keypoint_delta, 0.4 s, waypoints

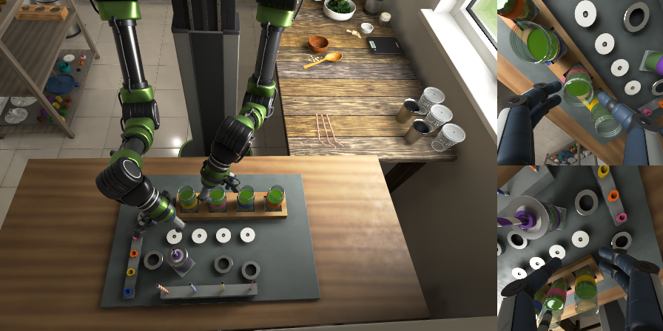R -186 801 268, 1 100 0, -92 1 39, 55, tips 0 -36 145, 12 36 147, -12 36 146. L -49 796 372, 0 100 -1, -67 -1 -74, 53, tips 0 35 145, 12 -35 146, -12 -35 146. Base. Camera 1808, 5 86 51, 100 -6 0

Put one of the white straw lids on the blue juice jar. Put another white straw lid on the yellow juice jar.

R502560500493500501501498498t500500500i500500500m500500500 L516501423492500507513498497t500501501i500500500m500500500 B500500500
